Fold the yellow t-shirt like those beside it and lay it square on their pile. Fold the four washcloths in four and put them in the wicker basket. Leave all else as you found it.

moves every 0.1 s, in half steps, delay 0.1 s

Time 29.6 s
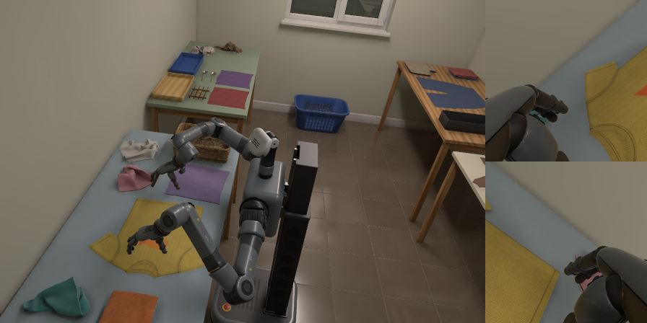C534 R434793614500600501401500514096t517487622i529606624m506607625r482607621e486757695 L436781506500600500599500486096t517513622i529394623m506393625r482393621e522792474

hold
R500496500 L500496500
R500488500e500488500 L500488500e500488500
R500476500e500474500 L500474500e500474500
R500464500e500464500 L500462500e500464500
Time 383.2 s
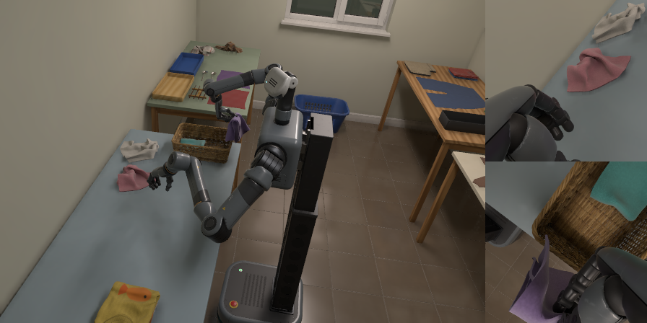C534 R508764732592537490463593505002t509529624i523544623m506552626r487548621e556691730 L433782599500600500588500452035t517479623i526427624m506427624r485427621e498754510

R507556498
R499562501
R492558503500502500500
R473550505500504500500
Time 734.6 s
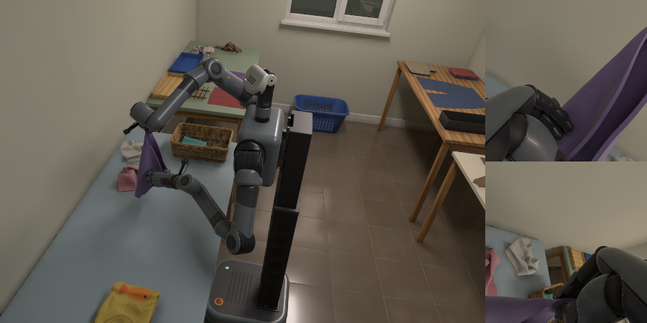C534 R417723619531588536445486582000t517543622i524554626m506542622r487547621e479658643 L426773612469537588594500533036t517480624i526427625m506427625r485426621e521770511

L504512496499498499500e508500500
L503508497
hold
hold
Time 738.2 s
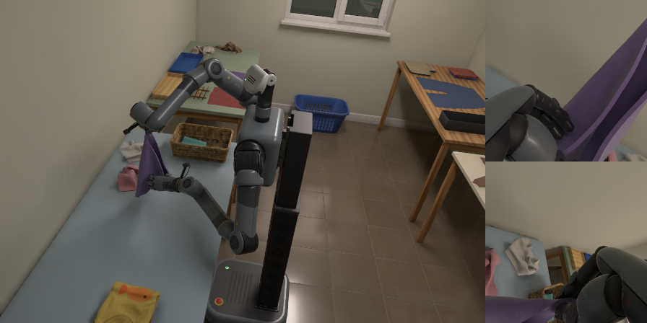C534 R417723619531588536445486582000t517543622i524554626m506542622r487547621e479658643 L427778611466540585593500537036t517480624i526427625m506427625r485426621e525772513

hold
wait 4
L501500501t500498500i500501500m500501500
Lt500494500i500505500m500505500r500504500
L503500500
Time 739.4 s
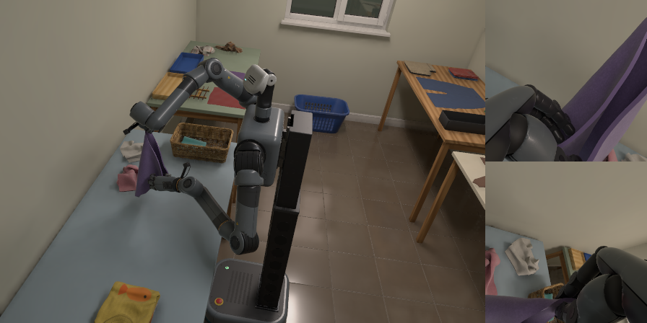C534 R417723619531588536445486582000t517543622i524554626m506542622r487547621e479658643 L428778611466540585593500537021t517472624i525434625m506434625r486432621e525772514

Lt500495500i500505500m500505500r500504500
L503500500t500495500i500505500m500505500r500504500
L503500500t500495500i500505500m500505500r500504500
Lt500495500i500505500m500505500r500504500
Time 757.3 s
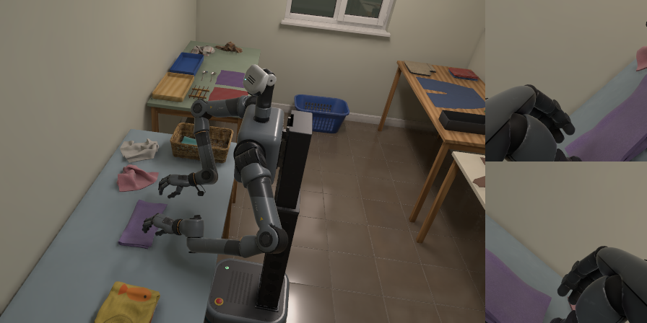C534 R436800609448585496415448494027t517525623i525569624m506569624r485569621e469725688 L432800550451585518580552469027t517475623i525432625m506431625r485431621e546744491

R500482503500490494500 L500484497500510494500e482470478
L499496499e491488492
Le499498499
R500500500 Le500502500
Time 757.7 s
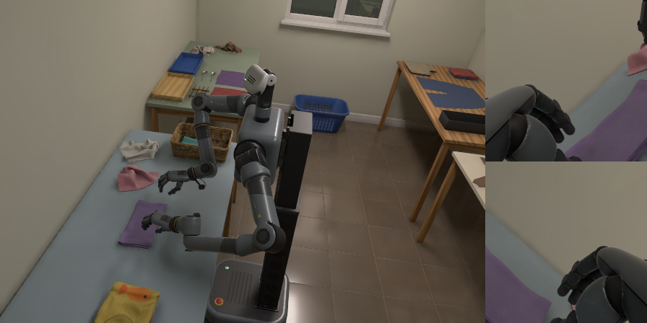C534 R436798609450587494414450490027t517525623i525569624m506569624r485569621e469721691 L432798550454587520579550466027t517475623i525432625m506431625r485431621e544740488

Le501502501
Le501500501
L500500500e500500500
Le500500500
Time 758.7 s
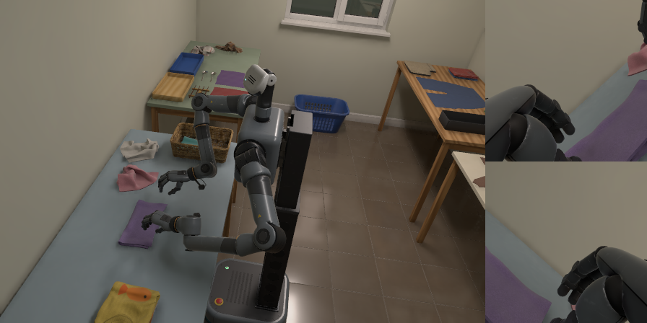C534 R436798609450587494414450490027t517525623i525569624m506569624r485569621e469721690 L432798550454586520579550466027t517475623i525432625m506431625r485431621e544740488

R492494500501492496500t500493500i501507500m500508500r499507500 L499494501497508497500t500508500i501493500m500493500r499493500
R487492502503488494500 L497490503496514496500m500494500
R486492500504484493500 L497490503494516495500t500503500i500497500
R482490499504480490500 L497490506493518493500
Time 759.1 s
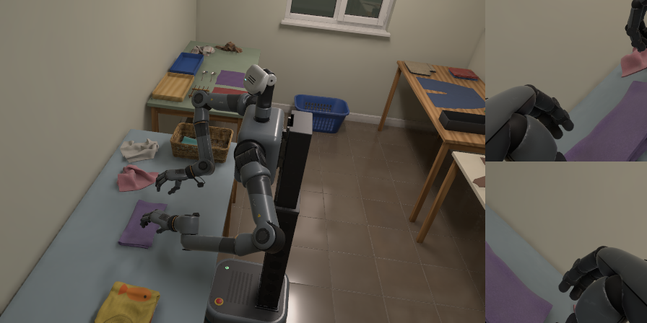C534 R433796609454589492413453482041t517518623i526575624m506576624r485576621e469716693 L432797550458588521578547458041t517482623i526425625m506424625r485424621e542739487

R480490498504478490500e502456513 L496490507491520492500
R477490495504478490500e502456510 L496490507491524492500
R476492494505476489500e502454507 L495490509493526490500
R474492492507474487500 L496490513491526489500
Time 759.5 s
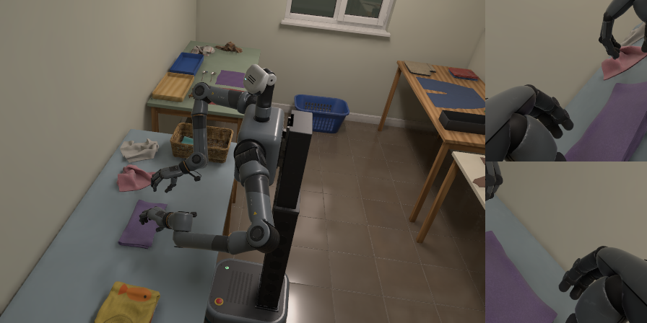C534 R429795608463592489415461465042t517518623i526576624m506576624r485576621e469707695 L431795552468592522572539442042t517483623i526424625m506424625r485424621e536736485

R471492489505472486500 L495494514488528489500
R470494485505470486500 L493496516490530488500
R470496485505470486500 L492496517491530489500
R470496482505470486500 L492496520490530488500
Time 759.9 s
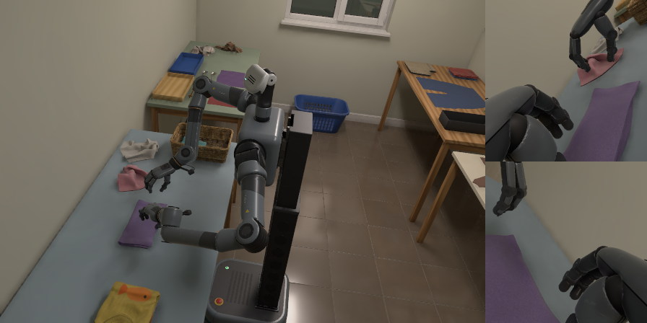C534 R423794605475596487421472446042t517518623i526576624m506576624r485576621e469700695 L431794555480596520560528425042t517483623i526424625m506424625r485424621e525733483

R470496480507468484500 L494496521490532488500
R468498478508468486500 L494498521488532489500
R468500475507468490500 L492500523488530492500
R468502467507466493500 L489502529490530496500
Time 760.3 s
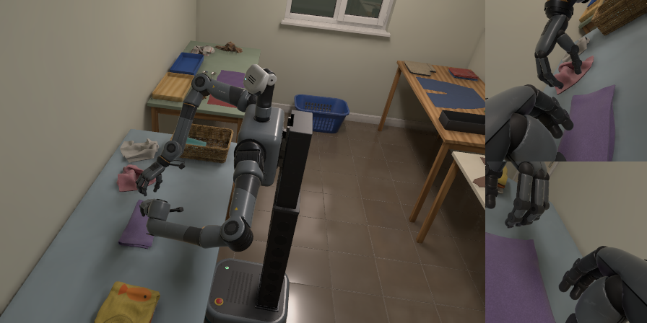C534 R417794600488599488434483427042t517518623i526576624m506576624r485576621e467697690 L429794559492599514543516411042t517483623i526424625m506424625r485424621e512733483

R466504457508466494500 L490506537491528497500
R463508449508466494500 L490510543491528497500
R462512444508466497500 L491514544491526497500
R463516446508466497500 L491516544491526497500
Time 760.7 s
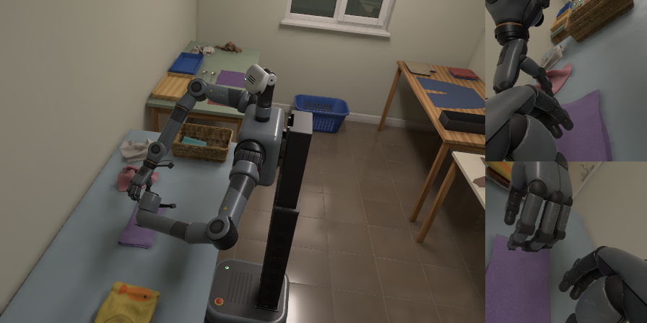C534 R409796590494600492455491411042t517518623i526576624m506576624r485576621e463701678 L427796568497600509524509403042t517483623i526424625m506424625r485424621e500737488

R469518449507468496500 L491518541491526497500
R475520457507470496500e492550432 L491520536492524500500
R479522464507472498500 L494522530493522499500
R485522475507474498500 L496524521493520499500
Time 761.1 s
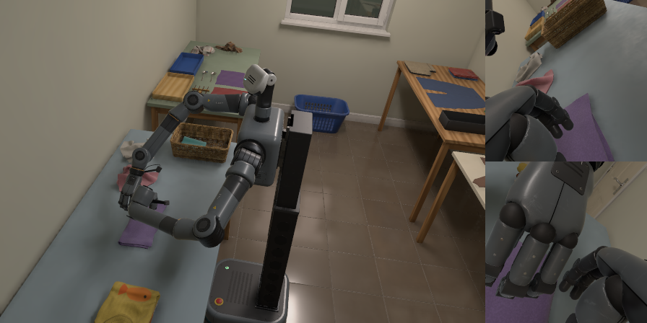C534 R404800581499600497476497403042t517518623i526576624m506576624r485576621e461711662 L425801575499600503506503400042t517483623i526424625m506424625r485424621e490742495

R490522485506476497500 L498524514494518500500
R496528493504484498500 L499528507496514499500
R500536497 L500536503
R500540500 L501540501
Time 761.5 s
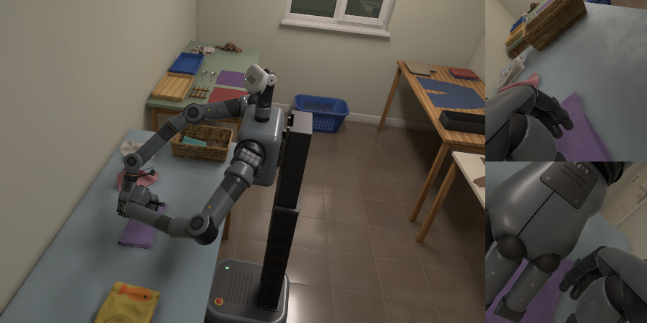C534 R403806579501600500489500401042t517518623i526576624m506576624r485576621e463720654 L425807577501600500496500400042t517483623i526424625m506424625r485424621e486745499

R500540503 L501540499
R501530501 L500528500
L500514500
hold
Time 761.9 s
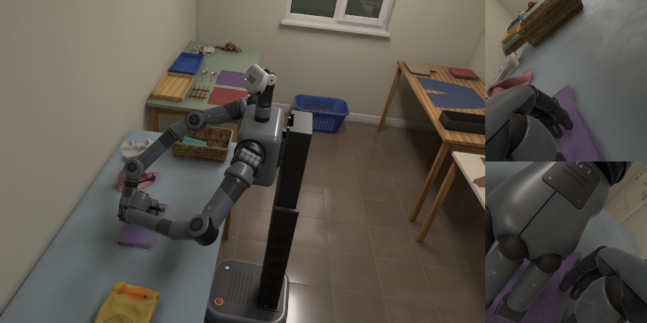C534 R403813579500600500489500401042t517518623i526576624m506576624r485576621e464726652 L425813577501600500496500400042t517483623i526424625m506424625r485424621e486748500

R500500500
R500500500
hold
R500504500 L500502500
R503510500499498501500 L500510500500500503500
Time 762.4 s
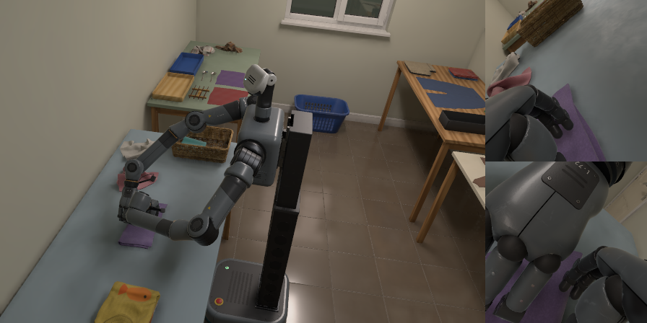C534 R403813579500600500488500401042t517518623i526576624m506576624r485576621e464726652 L425813577500600500496500400042t517483623i526424625m506424625r485424621e486748500

R503516500 L500516500
R503518500 L501516501
R504518498 L501516501
R503518500 L500516500
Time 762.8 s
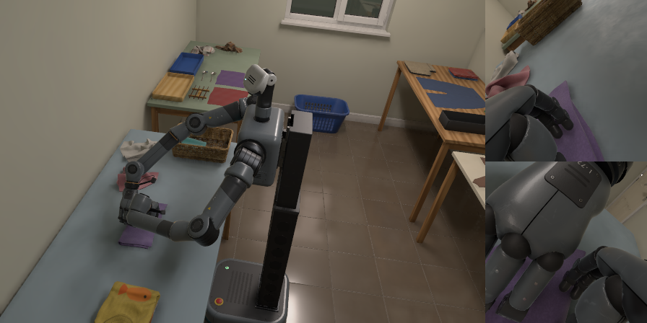C534 R403816578500600500489500401042t517518623i526576624m506576624r485576621e466730650 L425816577499600500496500400042t517483623i526424625m506424625r485424621e487749501

R503516500 L501514499
R501512499 L501512499
R501510501
Rm500500501 L500506500
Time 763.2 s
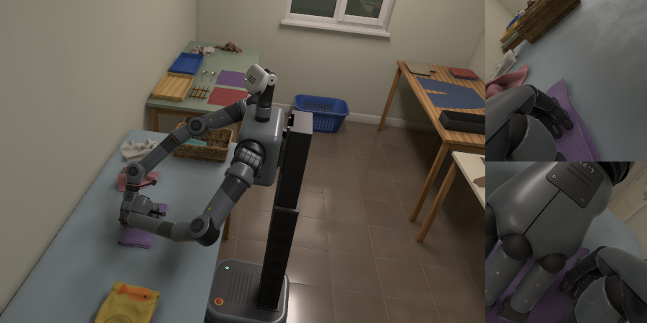C534 R403818578499600499489499401042t517518623i526575624m506576624r485576621e467732649 L425818577499600500496500400042t517483623i526424625m506424624r485424621e487750502

Ri500501501
Rt500499501
hold
hold
R500508500i500502500
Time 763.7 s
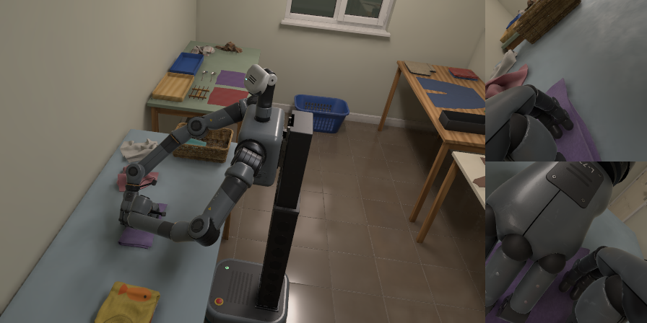C534 R403818578499600499489499401041t517518624i526575625m506576625r485576621e467732649 L425818577499600500496500400042t517483623i526424625m506424624r485424621e487750502

Lt501499501
hold
Rm500501500
Rt500499500 L500508497m500499500
Rt500506500i500495500m500495500r500495500 Lt500493500i500505500m500505500r500505500
hold
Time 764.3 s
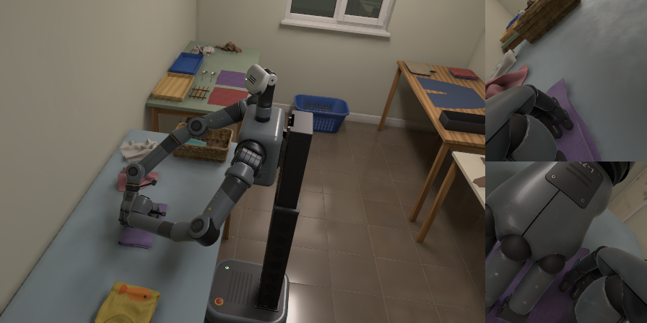C534 R403818578499600499489499401041t517518624i526575625m506576625r485576621e467732649 L425818577499600500496500400041t517482624i526424625m506424624r485424621e487750502

Ri499494500m500495500r500495500 L500506500i499505500r500505500
Rt500506500i499494500m500495500r500495500 Lt500493499i499505500m500505500r500505500
Rt500507500i499494500m500495500r500495500 Lt500493499i499505500m500505500r500505500
Ri499493500m500495500r500495500 Li499506500m500505500r500505500
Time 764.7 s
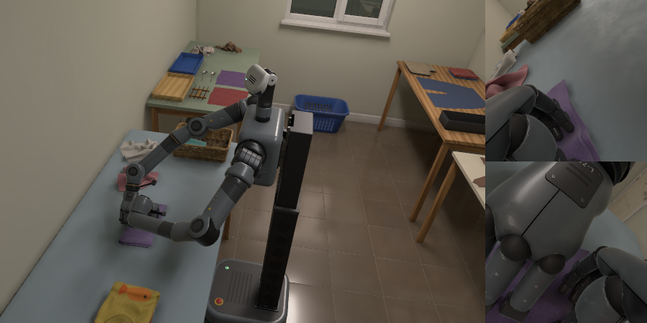C534 R403818578499600499489499401030t517522624i526569625m506569625r485569621e467732649 L425818577499600500496500400029t516476624i526430625m506430625r485431621e487750502

Rt500505499i499493499m500495500r500495500 L500508497t501495500i499506500m500505500r500504500
R501508501t500502499i499492499m500495500r500495500 Li499506500m500505500r500504500
Ri499493499m500495500r500494500 Lt501496500i499507500m500505500r500505500
Ri499494500m500495500r500494500 Lt501495500i499507500m500505500
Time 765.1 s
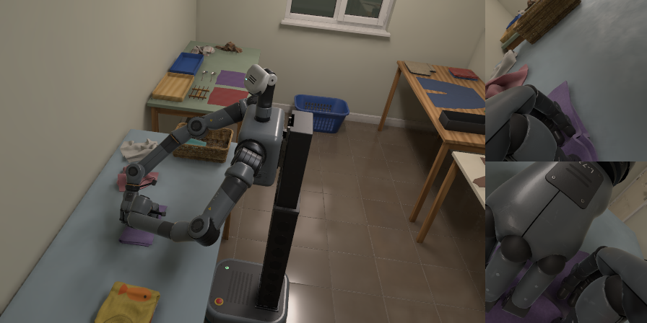C534 R404818578499600499489499401022t516525624i525562625m506563625r486562621e467732649 L425818577499600500496500400020t516472624i525436625m506436625r486437621e487750502

Ri499494500m500495500r501494500 Lt500494500i499508499m500505500r500505500
R500508503i499494500m500494500r501494500 L501506499t500494500i499508499m500506500r500505500
Ri499492499m500494500r501494500 Lt501494500i499508499m500506500r500505500
R500510503i499492499m500494500r501494500 Lt501498499i499508499m500506499r500505500
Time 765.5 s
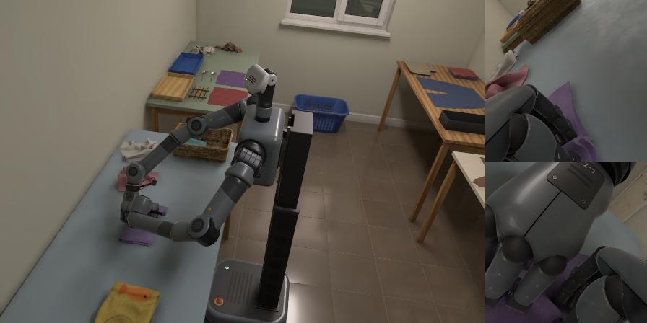C534 R404818578499600499489499401016t516524624i524557626m506557625r487555621e466732649 L425818577499600500496500400010t516469624i524443626m506441625r486442621e487750502

Ri499492499m500494500r501494499 L500508497i499508498m500507499r500505500
R500508503m500493499 Li499508498m500507499r500505500
Rt501508499i500495498m500497498 Li500503499m500507499r501506500
Rt502521495i499490496m500495497r500499500 L500508497t501489498i500505498m500503498r500506499
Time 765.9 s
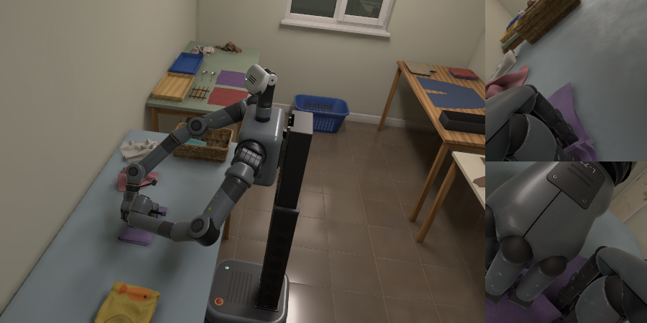C534 R404818578499600499489499401009t516524624i524548624m506551625r487548621e466732649 L425818577499600500496500400008t516471624i524448625m506446626r487448622e487750502

Rt503531490i499486493m500492495 Lt503477493i499511495m500505496
Rt504532488i499485493m500491496 Lt504466488i499516493m500509495
R497508503i499484492 Lt505464486i499517492
Rt504530488m500491496
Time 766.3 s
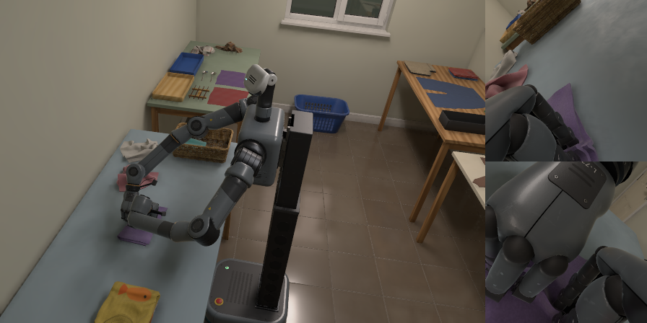C534 R404818578500600500489499401001t517531623i523547624m506549624r487548621e467732649 L425818577499600500496500400004t516469624i524451625m506446625r487451621e487750502

Rm500491496 Lm500510495
Rt504531488 Li498519491m500511495
Rm500490496
hold
Rm500490495 Lt505466486
hold
Rt504531488 Li498520491
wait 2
Rt504531487 Lm500512495
hold
Lt505465485
R499508501
L500508497
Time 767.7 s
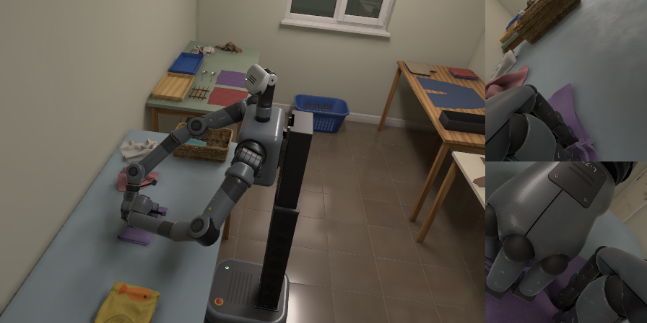C534 R404818578499600499489499401000t517532623i524548624m506548625r487547621e467732649 L425818577499600500496500400003t516468624i524450625m506447626r487451621e487750502

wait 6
R497496503 L500496497500498497500
R497482503501500499500 L500484497
R496468502 L500472497
R497456500 L501460499501500499500m500511494
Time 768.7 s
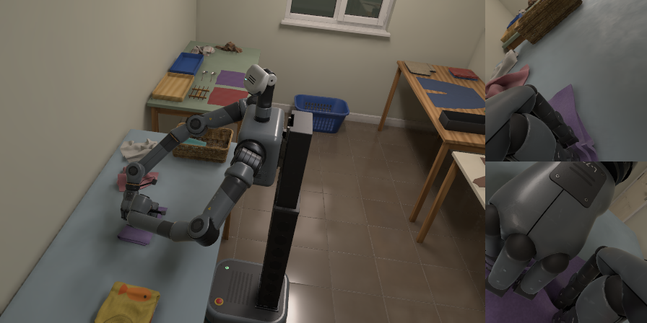C534 R404816578500600500489500401000t517532623i524548624m506548625r487547621e465727651 L425816577500600500497500400003t516468624i524450625m506447626r487451621e487748500

R500448500 L501452499r500501500
R500444500 L500446497501502499500
R498442496500502500500 L498442493
R497440489 L497442489499502499500
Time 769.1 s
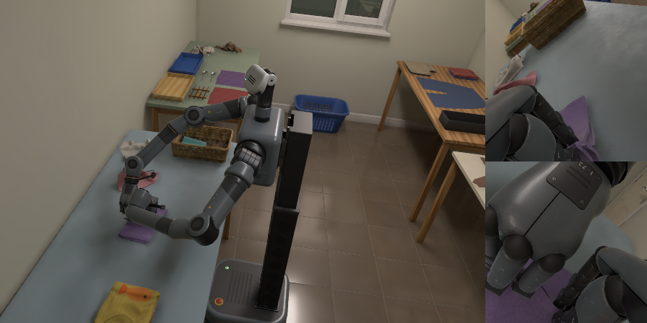C534 R403805578500600500489500401000t517532623i524548624m506548625r487547621e462717655 L425805576500600501496501400003t516468624i524450625m506447626r487451621e486743497

R498440484 L498442484
R498442482 L498444482500502500500
R498448479500502500500 L499448477
R496454475 L496454475501502499500
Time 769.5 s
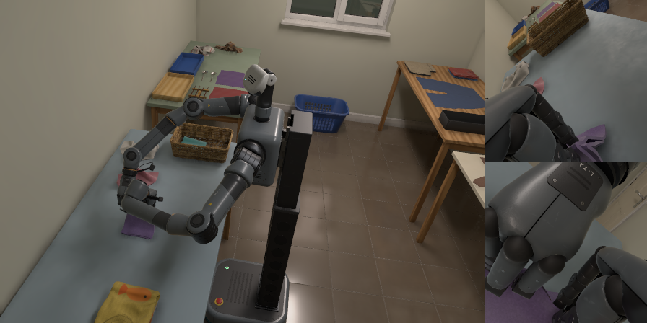C534 R403792575500600500488500401000t517532623i524548624m506548625r487547621e461708655 L424793573500600500495500400003t516468624i524450625m506447625r487452621e486737494

R496460472499502499500 L495462470
R495466470 L495466468500502500500
R495474473501502499500 L496474472
R497478477 L498480476499502499500
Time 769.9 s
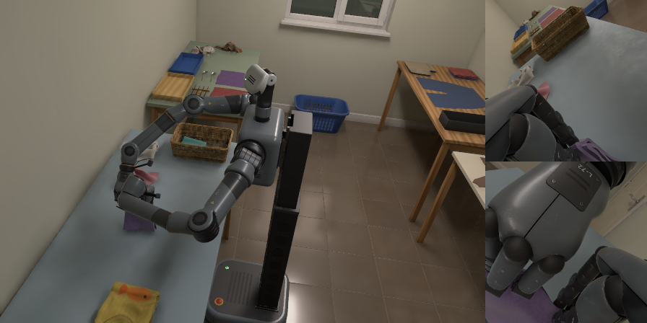C534 R402784569500600500487500401000t517532623i524548624m506548625r487547621e461705650 L423784566500600500494501400003t516468624i524450625m506447625r487452621e488733491

R498488487 L498490484
R498496496499500501500
L500500503500500500500
hold
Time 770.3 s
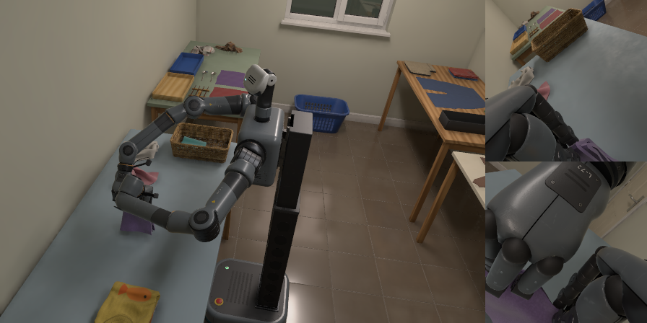C534 R401782566500600500486501401000t517532623i524548624m506548625r487547621e462705648 L423782563501600500493500400003t516468624i524450625m506447625r487452621e488732491

hold
L501500499
hold
L501502499
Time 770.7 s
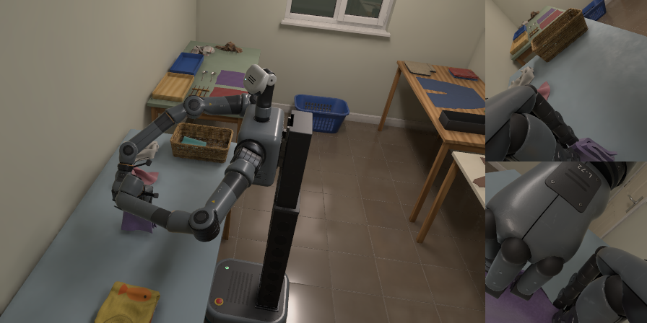C534 R401782566500600500486500401000t517532623i524548624m506548625r487547621e462705648 L423782564501600500493500400003t516468624i524450625m506447625r487452621e488732491

hold
hold
hold
hold
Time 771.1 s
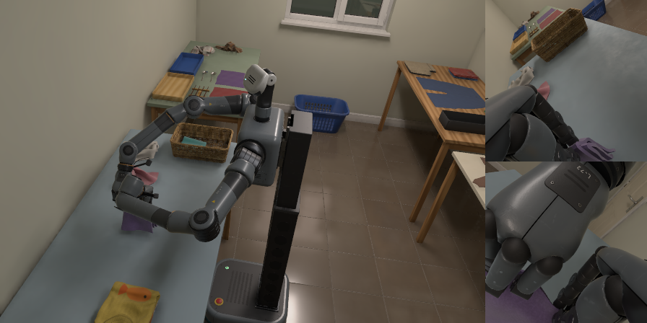C534 R401782566500600500486500401000t517532623i524548624m506548625r487547621e462705648 L423783564501600500493500400003t516468624i524450625m506447625r487452621e488732491

hold
hold
hold
hold
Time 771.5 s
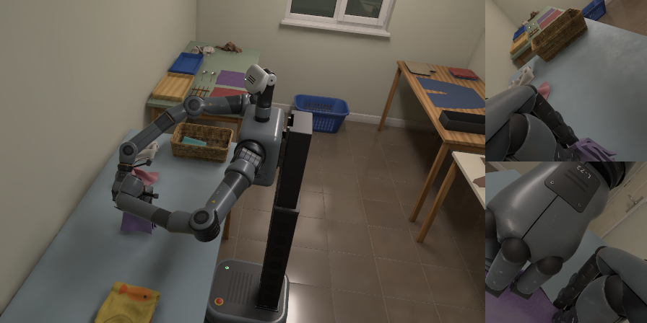C534 R401782566500600500486500401000t517532623i524548624m506548625r487547621e462705648 L423783564501600500493500400003t516468624i524450625m506447625r487452621e488732491

hold
hold
hold
hold
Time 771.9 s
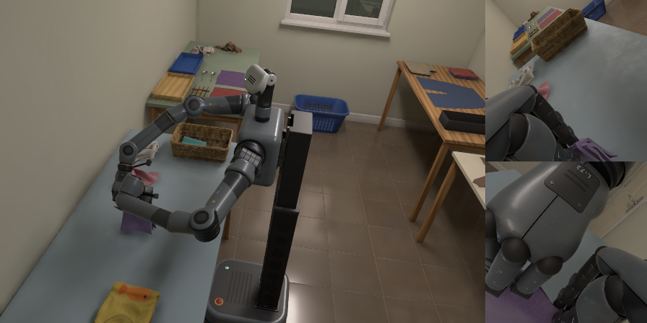C534 R401782566500600500486500401000t517532623i524548624m506548625r487547621e462705648 L423783564501600500493500400003t516468624i524450625m506447625r487452621e488732491

hold
hold
hold
hold
